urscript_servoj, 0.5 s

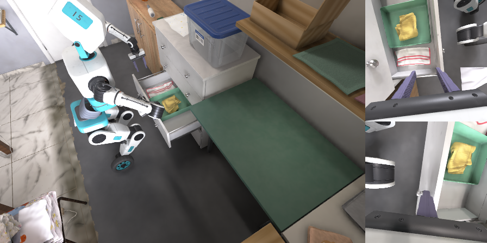R joints 66 42 -123 122 27 -67 17, 318 -176 157, 28 -1 -96, 96 -4 28, 0. L joints 99 54 -116 114 83 -68 -32, 430 248 322, 9 0 -100, -100 4 -9, 68. Torso joints 177. Base. Camera 57 -1156 1452, 27 52 -81, 86 -51 -4
servoj([1.1563, 0.7295, -2.1473, 2.1370, 0.4649, -1.1659, 0.3049]) # right
rq_move(255) # right
servoj([1.7226, 0.9386, -2.0310, 1.9836, 1.4402, -1.1808, -0.5506]) # left
rq_move(120) # left
set_torso([0.177])
set_base([0.000, 0.000, 0.0000])

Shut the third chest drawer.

servoj([1.1476, 0.7030, -2.1399, 2.0411, 0.3097, -1.1579, 0.3482]) # right
servoj([1.7237, 0.9384, -2.0304, 1.9830, 1.4420, -1.1821, -0.5516]) # left
set_base([0.000, 0.000, 0.0001])
